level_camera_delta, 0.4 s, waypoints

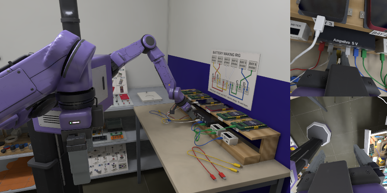R -129 241 333, 0 100 0, 21 0 -98, 94. L 299 484 1106, 59 79 14, 23 0 -97, 16. Base. Camera 556, 0 30 95, 100 1 0

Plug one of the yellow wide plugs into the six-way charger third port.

R500500500 L515500502500500500485 B500500500
